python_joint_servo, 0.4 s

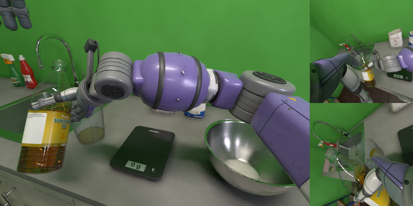R joints 121 37 -81 107 63 -52 160, 598 41 1120, 31 93 -20, 64 -36 -67, 68, tips 10 5 126, 21 87 125, 4 88 126, -12 89 121. L joints 163 22 -74 93 97 -108 73, 421 17 1313, 0 0 -100, -100 0 0, 96, tips 15 12 123, 21 -106 124, 4 -106 125, -13 -107 122. Torso joints 396. Camera 180 -41 1305, 79 -40 -46, -45 -89 0
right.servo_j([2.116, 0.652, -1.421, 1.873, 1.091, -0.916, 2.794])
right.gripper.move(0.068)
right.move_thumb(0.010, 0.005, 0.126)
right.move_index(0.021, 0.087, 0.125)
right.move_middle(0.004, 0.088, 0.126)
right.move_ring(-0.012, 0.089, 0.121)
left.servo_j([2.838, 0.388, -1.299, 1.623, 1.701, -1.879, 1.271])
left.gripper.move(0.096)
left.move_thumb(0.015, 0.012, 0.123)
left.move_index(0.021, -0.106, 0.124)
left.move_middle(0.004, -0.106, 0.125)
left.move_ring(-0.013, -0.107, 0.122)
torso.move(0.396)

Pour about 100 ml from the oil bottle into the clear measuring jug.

right.servo_j([2.074, 0.639, -1.406, 1.981, 0.787, -1.011, 2.819])
right.gripper.move(0.053)
right.move_thumb(0.016, 0.024, 0.126)
right.move_index(0.021, 0.068, 0.123)
right.move_middle(0.005, 0.074, 0.124)
right.move_ring(-0.012, 0.084, 0.121)
left.servo_j([2.843, 0.385, -1.297, 1.619, 1.702, -1.881, 1.269])
torso.move(0.395)
